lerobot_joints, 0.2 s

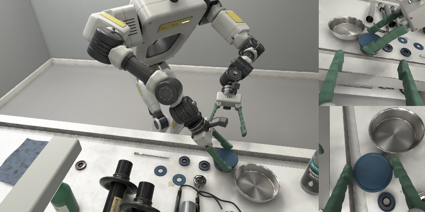R joints -39 146 49 75 -20 17 -77, 827 -260 889, 47 43 -77, 67 -74 0, 89. L joints 97 6 -70 81 -25 -33 -109, 744 -183 911, 61 -66 -44, -73 -68 2, 124. Torso joints 328. Camera 1191 -752 1572, -68 41 -61, 55 83 -5
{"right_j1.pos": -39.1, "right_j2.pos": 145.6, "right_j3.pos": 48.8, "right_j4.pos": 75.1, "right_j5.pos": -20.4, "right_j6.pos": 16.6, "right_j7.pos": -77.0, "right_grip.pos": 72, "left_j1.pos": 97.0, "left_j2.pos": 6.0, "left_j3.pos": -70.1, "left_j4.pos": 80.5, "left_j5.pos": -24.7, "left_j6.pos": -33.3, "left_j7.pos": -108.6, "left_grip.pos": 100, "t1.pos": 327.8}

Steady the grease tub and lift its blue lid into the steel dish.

{"right_j1.pos": -39.0, "right_j2.pos": 145.6, "right_j3.pos": 48.8, "right_j4.pos": 75.1, "right_j5.pos": -20.4, "right_j6.pos": 16.7, "right_j7.pos": -77.0, "right_grip.pos": 57, "left_j1.pos": 97.2, "left_j2.pos": 4.6, "left_j3.pos": -70.7, "left_j4.pos": 77.6, "left_j5.pos": -23.6, "left_j6.pos": -31.9, "left_j7.pos": -109.6, "left_grip.pos": 77, "t1.pos": 327.9}
